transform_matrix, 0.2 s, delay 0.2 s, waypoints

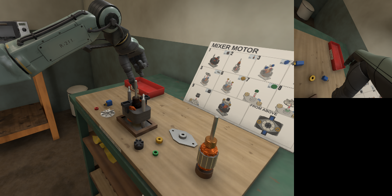R 672 243 141, 33 -10 -94, 45 89 6, 66, tips 20 -1 149, 19 116 150, 8 52 90, -13 48 80. Camera 524 -346 350, 27 86 -43, 96 -29 2
matrix: -0.831 0.451 0.327 0.672 0.444 0.891 -0.099 0.243 -0.336 0.063 -0.940 0.141; gripper: 0.066; thumb: 0.020 -0.001 0.149; index: 0.019 0.116 0.150; middle: 0.008 0.052 0.090; ring: -0.013 0.048 0.080

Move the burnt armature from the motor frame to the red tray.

matrix: -0.750 0.626 0.213 0.665 0.622 0.777 -0.097 0.216 -0.226 0.060 -0.972 0.181; gripper: 0.043; thumb: 0.020 0.016 0.140; index: 0.019 0.100 0.147; ring: -0.013 0.048 0.079
